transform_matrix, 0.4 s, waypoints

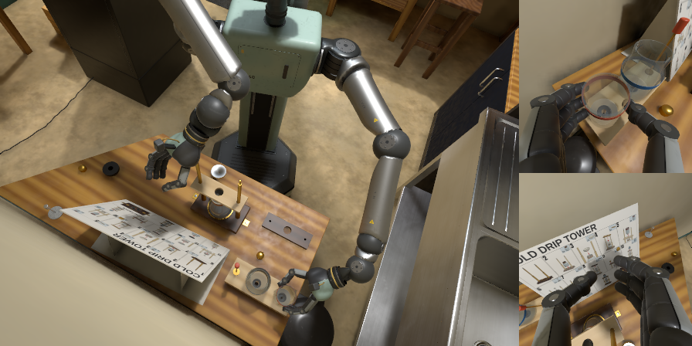R 591 -220 325, 52 -50 -69, -68 -73 3, 25, tips 0 -22 145, 23 21 147, 0 21 147, -23 21 147. L 798 168 86, 36 -76 -55, -90 -43 0, 52, tips 0 35 145, 23 -32 146, 0 -35 146, -23 -33 146. Base. Camera 900 13 1039, -46 2 -89, -13 99 9
right matrix: 0.523 -0.679 0.515 0.591 -0.456 -0.734 -0.504 -0.220 0.720 0.029 -0.694 0.325; gripper: 0.025; thumb: 0.000 -0.022 0.145; index: 0.023 0.021 0.147; middle: 0.000 0.021 0.147; ring: -0.023 0.021 0.147
left matrix: 0.230 -0.905 0.358 0.798 -0.495 -0.426 -0.757 0.168 0.838 -0.003 -0.546 0.086; gripper: 0.052; thumb: 0.000 0.035 0.145; index: 0.023 -0.032 0.146; middle: 0.000 -0.035 0.146; ring: -0.023 -0.033 0.146
base: 0.000 0.000 0.000

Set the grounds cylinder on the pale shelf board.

right matrix: 0.523 -0.679 0.515 0.591 -0.456 -0.734 -0.504 -0.220 0.720 0.028 -0.693 0.325; middle: 0.000 0.020 0.147; ring: -0.023 0.020 0.147
left matrix: 0.254 -0.881 0.400 0.790 -0.483 -0.474 -0.736 0.170 0.838 -0.007 -0.545 0.129; gripper: 0.037; thumb: 0.000 0.019 0.141; index: 0.023 -0.024 0.145; middle: 0.000 -0.023 0.145; ring: -0.023 -0.024 0.145
